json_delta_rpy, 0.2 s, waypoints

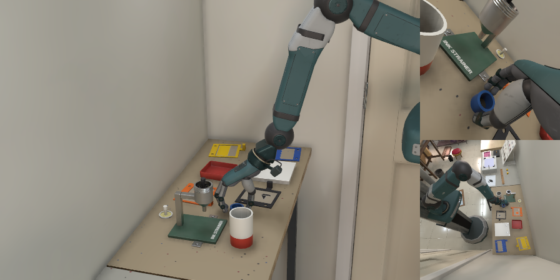R 540 252 24, 0 0 -100, 90 44 0, 47, tips 15 16 124, 24 78 126, 7 77 125. Camera -66 1324 743, 50 -78 -39, -85 -52 -4

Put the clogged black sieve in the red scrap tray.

{"arm": {"position": {"x": 0.1, "y": 0.2, "z": 14.9}, "grip": 0.40, "thumb": {"thumb_x": 0.0, "thumb_y": 6.0, "thumb_z": 0.0}, "index": {"index_x": 0.0, "index_y": -7.0, "index_z": 0.0}, "middle": {"middle_x": 0.0, "middle_y": -6.0, "middle_z": 0.0}}}
